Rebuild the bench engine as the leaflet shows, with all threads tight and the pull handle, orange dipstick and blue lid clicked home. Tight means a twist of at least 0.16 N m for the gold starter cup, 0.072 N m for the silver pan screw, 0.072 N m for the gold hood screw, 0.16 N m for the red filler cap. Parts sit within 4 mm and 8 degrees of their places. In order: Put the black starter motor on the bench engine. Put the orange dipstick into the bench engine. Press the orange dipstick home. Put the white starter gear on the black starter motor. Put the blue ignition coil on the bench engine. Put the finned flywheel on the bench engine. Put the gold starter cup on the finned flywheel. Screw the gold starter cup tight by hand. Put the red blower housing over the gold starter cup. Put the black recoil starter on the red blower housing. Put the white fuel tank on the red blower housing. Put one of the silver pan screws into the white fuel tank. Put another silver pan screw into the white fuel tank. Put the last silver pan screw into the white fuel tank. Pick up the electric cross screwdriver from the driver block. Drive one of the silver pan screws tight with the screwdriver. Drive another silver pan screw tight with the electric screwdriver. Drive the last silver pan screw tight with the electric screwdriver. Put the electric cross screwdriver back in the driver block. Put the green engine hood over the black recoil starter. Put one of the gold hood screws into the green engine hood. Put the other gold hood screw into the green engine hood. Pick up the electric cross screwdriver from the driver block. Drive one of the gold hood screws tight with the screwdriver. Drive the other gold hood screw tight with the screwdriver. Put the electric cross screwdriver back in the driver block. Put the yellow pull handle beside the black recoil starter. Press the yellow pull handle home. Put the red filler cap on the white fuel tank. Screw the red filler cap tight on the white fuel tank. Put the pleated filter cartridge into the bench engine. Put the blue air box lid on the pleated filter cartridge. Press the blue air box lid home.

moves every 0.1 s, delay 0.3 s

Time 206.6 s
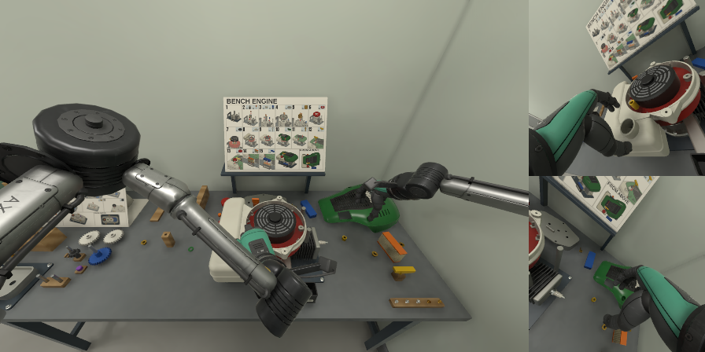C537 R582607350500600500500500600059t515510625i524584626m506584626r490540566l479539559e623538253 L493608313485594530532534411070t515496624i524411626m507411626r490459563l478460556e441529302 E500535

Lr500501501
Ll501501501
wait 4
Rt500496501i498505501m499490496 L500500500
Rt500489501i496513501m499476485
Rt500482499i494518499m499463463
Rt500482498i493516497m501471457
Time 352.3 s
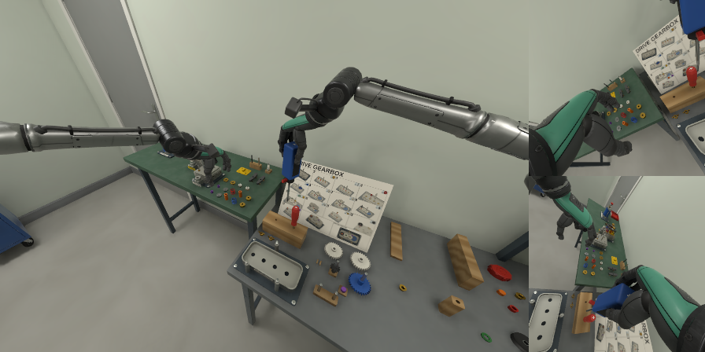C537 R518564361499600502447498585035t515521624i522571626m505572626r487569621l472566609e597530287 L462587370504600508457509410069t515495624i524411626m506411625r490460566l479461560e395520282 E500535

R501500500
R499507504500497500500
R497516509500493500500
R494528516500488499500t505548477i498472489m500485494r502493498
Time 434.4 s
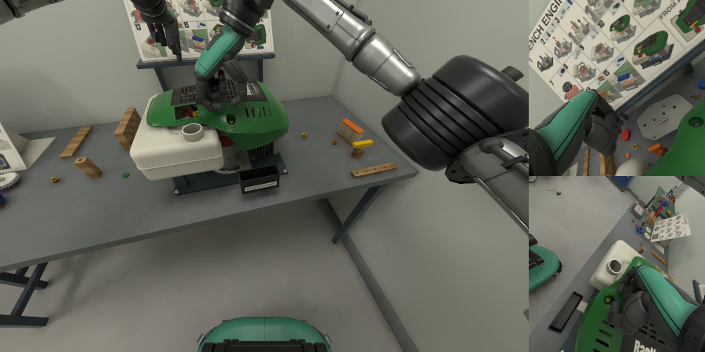C549 R479546340514599502404514477009t518530607i518564607m506543573r490541565l479540558e550527295 L438538398490598518521520404000t521456580i517452625m506457574r490460566l478461560e417510287 E500535

hold
hold
R509501499500504501500
R518502498500509501500
R530503498500514501500
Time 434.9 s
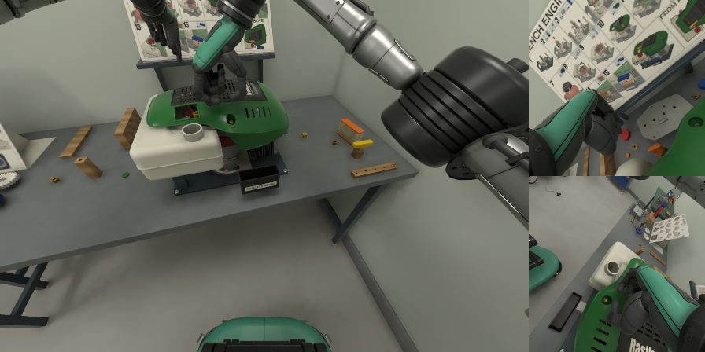C549 R479545340514599502404514477009t518530607i518564608m506543574r491540566l479539559e549525294 L438538398490598518521520404000t521456580i517452625m506457574r490460566l478461560e417510287 E500535

R537504498500517501500
R541506498500519501500e549511493
R541507499500520501500
R540507500500520501500
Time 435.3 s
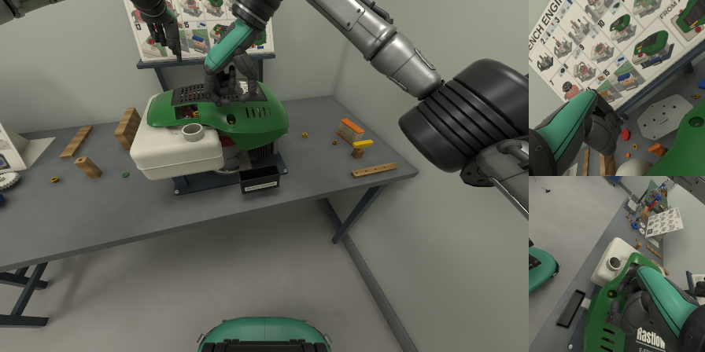C549 R486545340513599501402513489009t518530607i518564608m506543574r490540566l478539560e559529295 L438538398490598518521520404000t521456580i517452625m506457574r490460566l478461560e418510287 E500535

R540508501500519501500
R540510502500519501500
R540511502500519501500
R539511503500519501500
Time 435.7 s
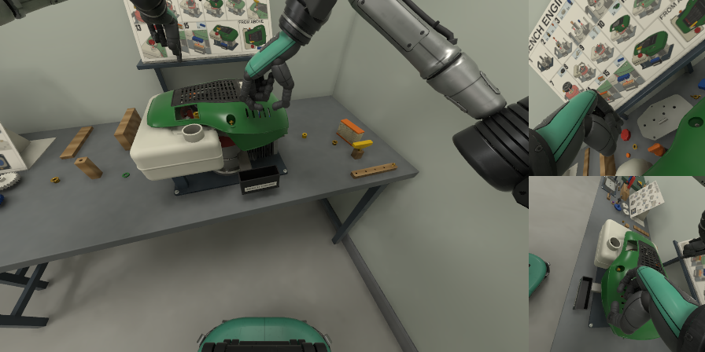C549 R503548340511599498402512517009t518530607i518564608m506543574r491540566l478539560e579534291 L438538398490598518521520404000t521456580i517452625m506457574r490460566l478461560e417510287 E500535

R539511504500519501500e531504479
R539512504501520501500e530502478
R538513505501520500500
R538514505501519500500
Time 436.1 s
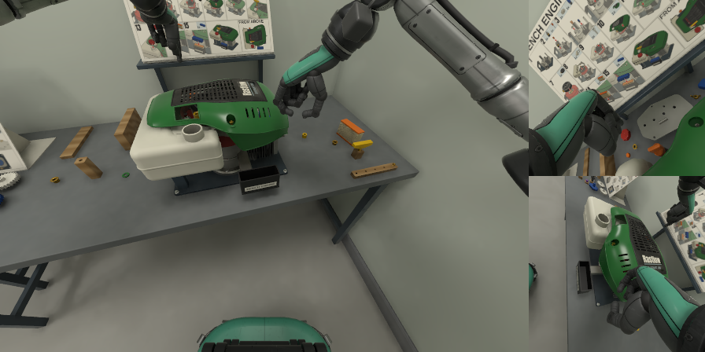C549 R520553340508600495411510544009t518530607i518564608m506543574r490540566l478539560e594538283 L438538398490598518521520404000t521456580i517452625m506457574r490460566l478461560e417510287 E500535

R538514506501519501500
R538515506501519501500
R537515506501519500500
R537516506501519500500
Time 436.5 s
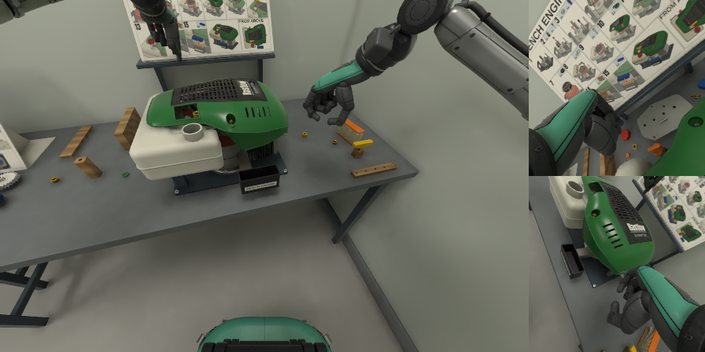C549 R536558342506600494427508568009t518530607i518564608m506543574r490540566l478539560e605539273 L438538398490598518521520404000t521456580i517452625m506457574r490460566l478461560e417510287 E500535

R536517507501519500500
R536517507501520500500
R536517507501520500500
R536517507501519500500e509498485
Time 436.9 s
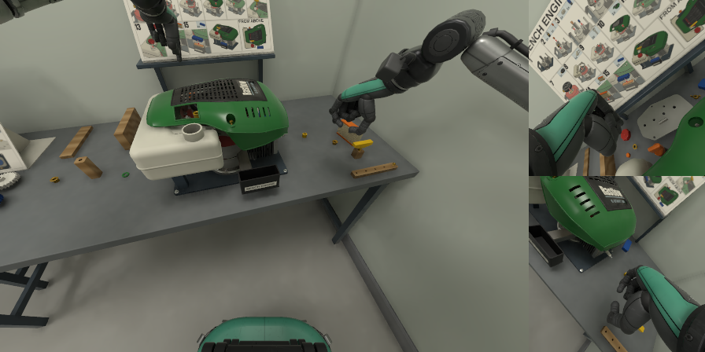C549 R552565345503600494449506586009t518530607i518564608m506543574r491540566l478539560e613541264 L438538398490598518521520404000t521456580i517452625m506457574r490460566l478461560e417510287 E500535

R536517508501519500500
R536518508502520500500
R536519507502520499500
R536518507501519499500
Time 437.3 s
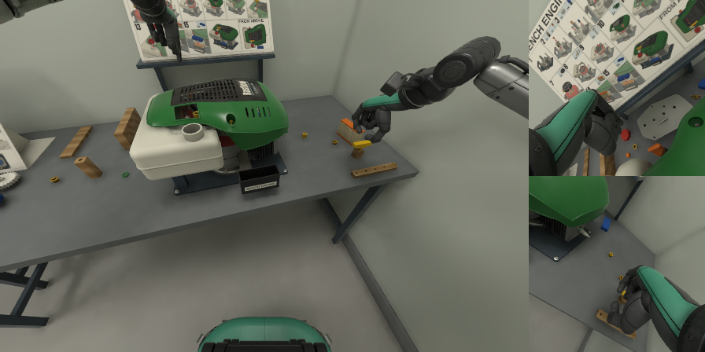C549 R567573348501600495476505597009t518530607i518564608m506543574r490540566l478539560e617542257 L438538398490598518521520404000t521456580i517452625m506457574r490460566l478461560e417510287 E500535

R535519507501519499500
R535519507502519499500
R535519507502520499500
R535518507501520499500
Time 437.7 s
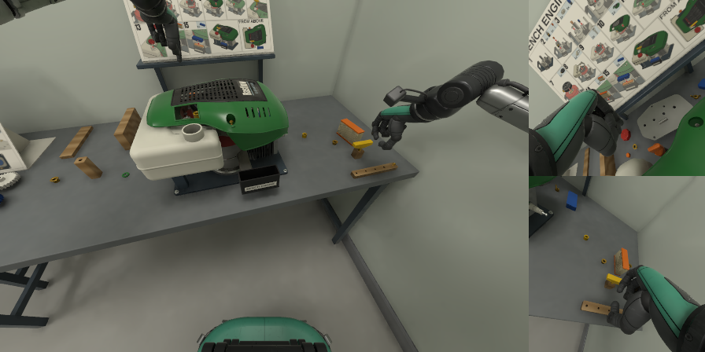C549 R583580352500600497504503600009t518530607i518564608m506543574r490540566l478539560e619542253 L438538398490598518521520404000t521456580i517452625m506457574r490460566l478461560e417510287 E500535

R534519507501519499500
R532517506501518499500
R529516505501516499500
R521511504501512499500e498500503
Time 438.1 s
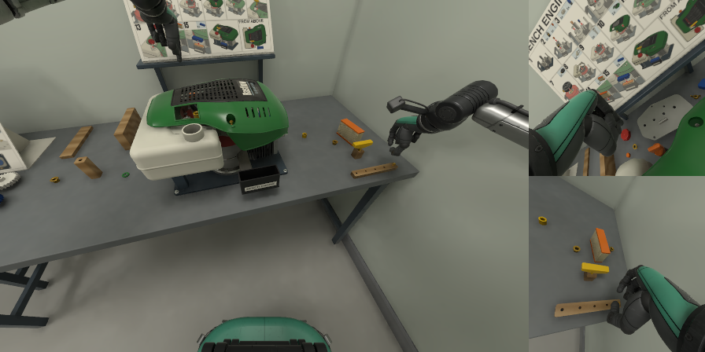C549 R596588355499600499529501596009t518530607i518564608m506543574r490540566l478539560e619544252 L438538398490598518521520404000t521456580i517452625m506457574r490460566l478461560e417510287 E500535

R513507502501507500500
R506502501501503500500
hold
hold
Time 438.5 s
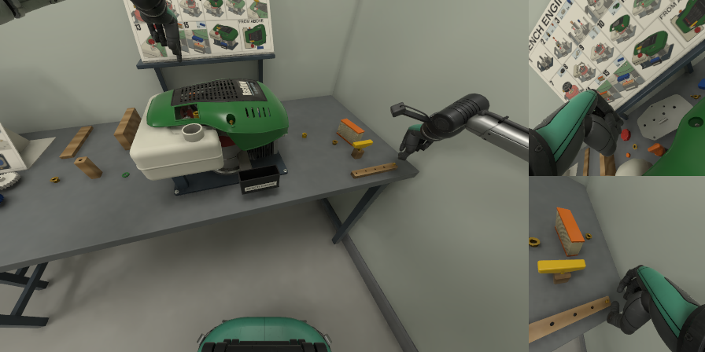C549 R609595357500600500552500585009t518530607i518564608m506543574r490540566l478539560e618546253 L438538398490598518521520404000t521456580i517452625m506457574r490460566l478461560e417510287 E500535

hold
hold
R500504499
R500509499499500500500
R500513500
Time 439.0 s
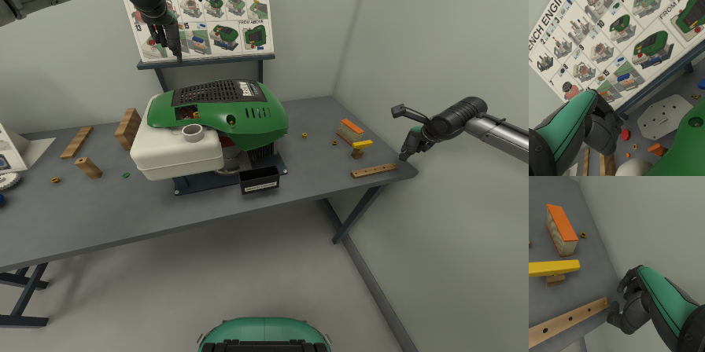C549 R611597358500600500556500583009t518530607i518564608m506543574r491540566l478539560e618546253 L438538398490598518521520404000t521456580i517452625m506457574r490460566l478461560e417510287 E500535

R500514500
R500513500
R500509499
hold
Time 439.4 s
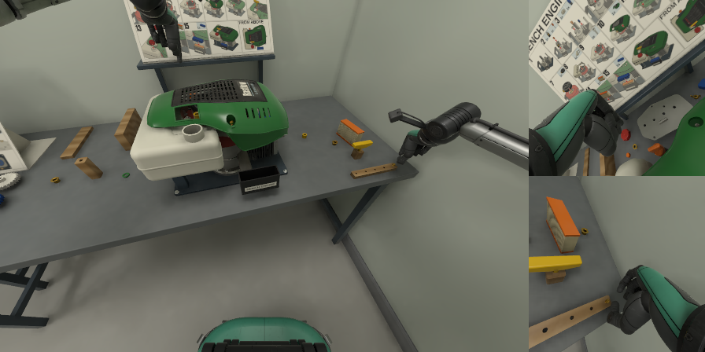C549 R611601358500600499556500583009t518530607i518564608m506543574r490540566l478539560e618547254 L438538398490598518521520404000t521456580i517452625m506457574r490460566l478461560e417510287 E500535

R500500500
hold
hold
R500501500
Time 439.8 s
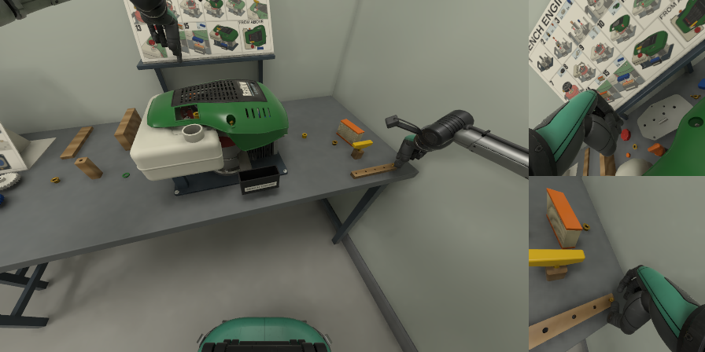C549 R611604358500600500556500583009t518530607i518564608m506543574r490540566l478539560e618548254 L438538398490598518521520404000t521456580i517452625m506457574r490460566l478461560e417510287 E500535

R500503500
R500504499
R500505499
R500505499
R500505500
R500505500
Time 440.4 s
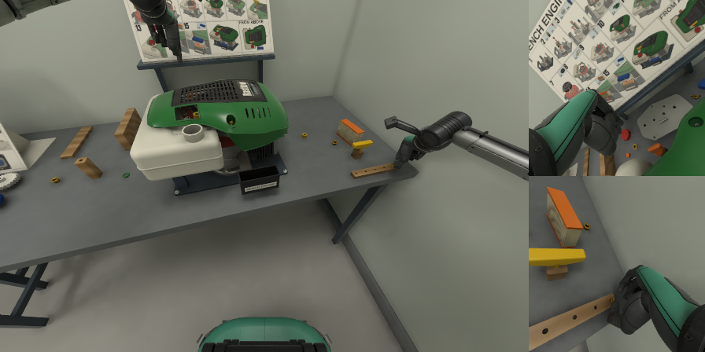C549 R611605358500600500556500583009t518530607i518564608m506543574r490540566l478539560e618548254 L438538398490598518521520404000t521456580i517452625m506457574r490460566l478461560e417510287 E500535

R500505500
R500504500
R500503500
R500503500
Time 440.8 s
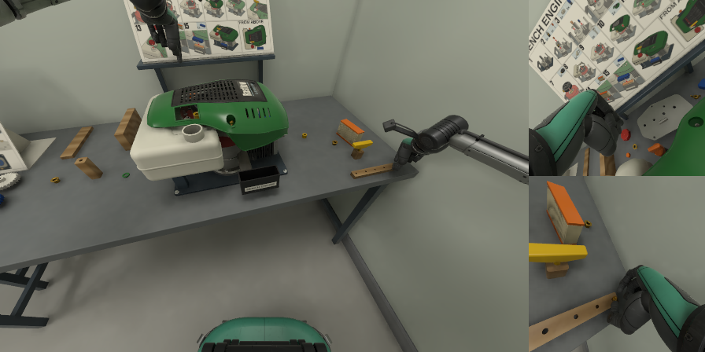C549 R611608358500600499556500583009t518530607i518564608m506543574r490540566l478539560e617549254 L438538398490598518521520404000t521456580i517452625m506457574r490460566l478461560e417510287 E500535

R500503499
R500503499
R500500500t500499500
Ri500500501
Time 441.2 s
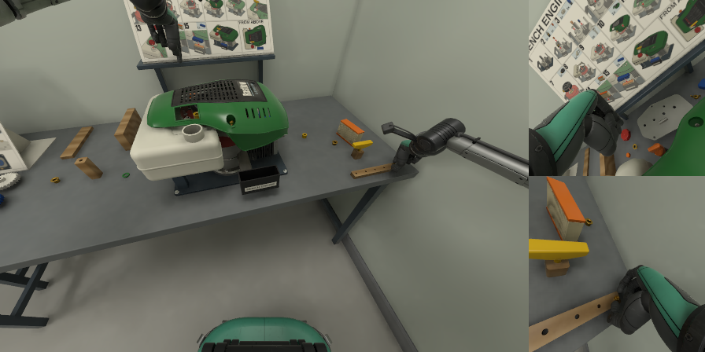C549 R611609358500600500556500583008t518530607i518564607m506543574r490540566l478539560e617550254 L438538398490598518521520404000t521456580i517452625m506457574r490460566l478461560e417510287 E500535

hold
hold
hold
hold
R499499499
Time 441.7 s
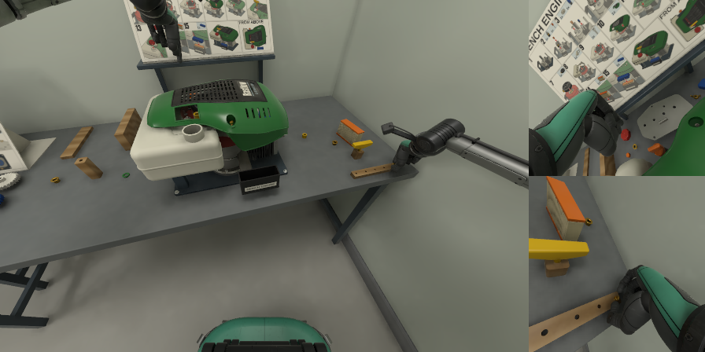C549 R611609358500600500556500583009t518530606i518564608m506543574r490540566l478539560e617550254 L438538398490598518521520404000t521456580i517452625m506457574r490460566l478461560e418510287 E500535

R499497499
R499497499
R499496499501499499500
hold
R500499500500500500500
R500500500
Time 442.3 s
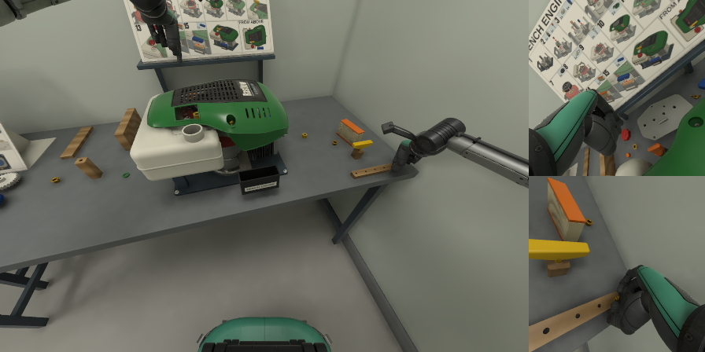C549 R611609357500600500556500583009t518530606i518564608m506543574r490540566l478539560e617549254 L438538398490598518521520404000t521456580i517452625m506457574r490460566l478461560e417510287 E500535

Rt500505500i501495500
hold
Ri501495500
Rt500502500i500494500
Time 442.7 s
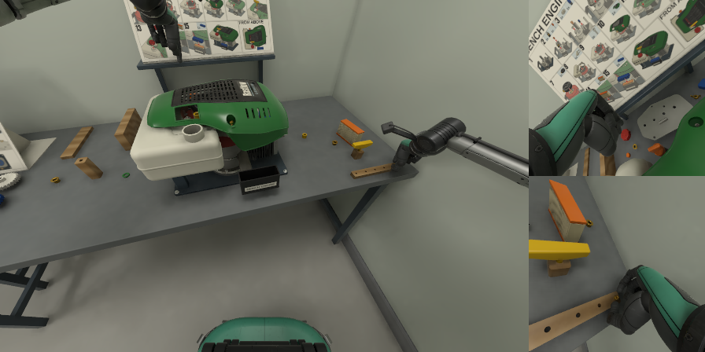C549 R611608357500600500555500583009t518530606i518564608m506543574r490540566l478539560e617549254 L438538398490598518521520404000t521456580i517452625m506457574r490460566l478461560e417510287 E500535

Ri500495500
Rt500501500i500494500
Ri501495499
Rt500500499i500499499m500500499r500500499l500500499
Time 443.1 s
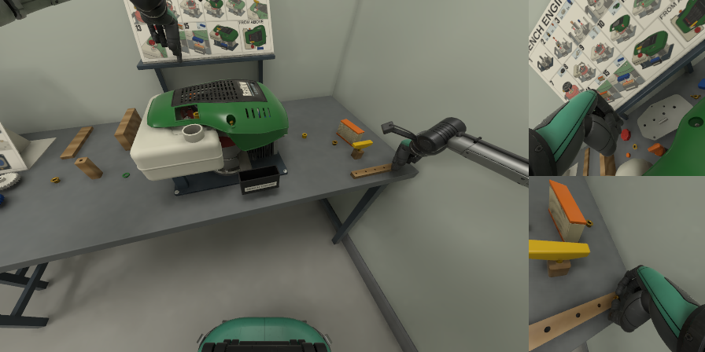C549 R611608357500600500555500583001t518534607i519558608m506543574r490540566l478539560e617549254 L438538398490598518521520404000t521456580i517452625m506457574r490460566l478461560e417510287 E500535

Rm500500498r500500498l500500498
Rt500502499i500498499
Rm500500498r499501498l501500498
Rm500500498
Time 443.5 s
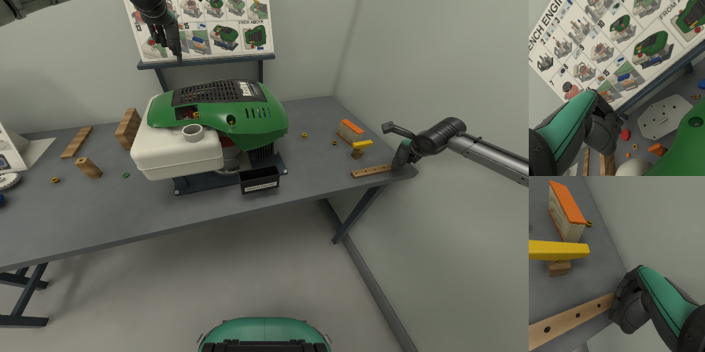C549 R611608357500600500555500583000t518535607i519554608m506543574r491540566l478539560e617549254 L438538398490598518521520404000t521456580i517452625m506457574r490460566l478461560e418510287 E500535

hold
R500499500r500500499
R500498500
R500497500
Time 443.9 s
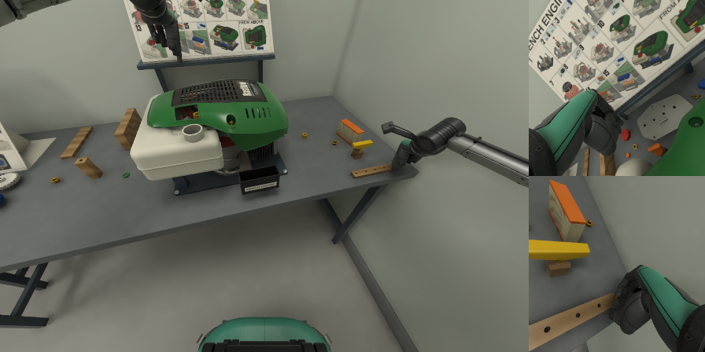C549 R611608357500600500555500583000t518535606i519553608m507543571r490541563l479539557e617549254 L438538398490598518521520404000t521456580i517452625m506457574r490460566l478461560e417510287 E500535

R500496500
R500495499
R500495499
R500496500
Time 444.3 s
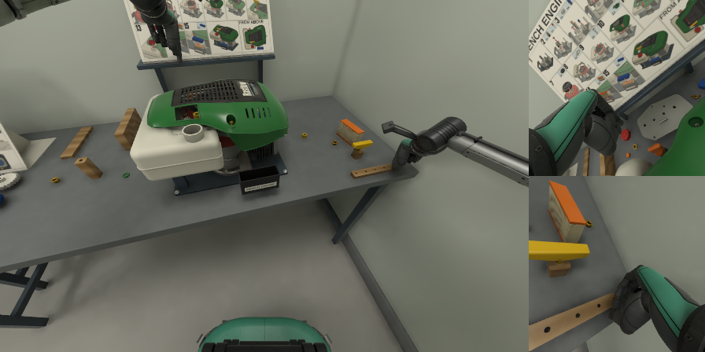C549 R611608357500600500555500583000t518536606i519553608m507543571r490541563l479539557e617549254 L438538398490598518521520404000t521456580i517452625m506457574r490460566l478461560e417510287 E500535

hold
hold
hold
hold
